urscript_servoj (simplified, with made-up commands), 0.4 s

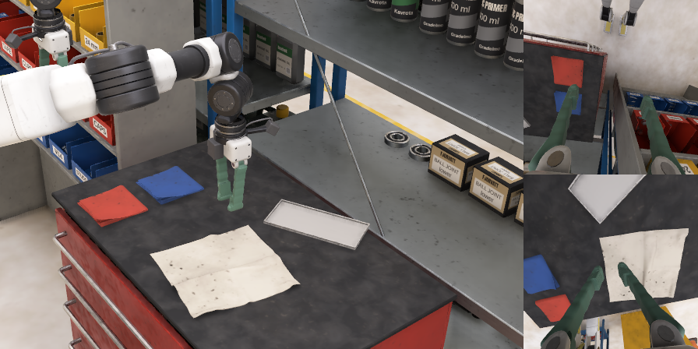R joints 133 39 -126 76 -75 23 -50, 613 -438 106, 0 0 -100, -11 -99 0, 30. L joints 162 -3 -124 105 -39 43 -159, 434 -2 227, 0 0 -100, 0 100 0, 124. Torso joints 535. Camera -195 -1588 1043, 52 67 -53, 80 -60 2
right: servoj([2.3183, 0.6816, -2.2030, 1.3282, -1.3038, 0.4016, -0.8680])
right: rq_move(193)
left: servoj([2.8304, -0.0586, -2.1686, 1.8306, -0.6857, 0.7493, -2.7665])
left: rq_move(0)
set_torso([0.535])

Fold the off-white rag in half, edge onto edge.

right: servoj([2.2883, 0.6629, -2.2035, 1.2888, -1.2876, 0.4026, -0.8711])
left: servoj([2.8300, -0.0594, -2.1695, 1.8285, -0.6857, 0.7502, -2.7678])
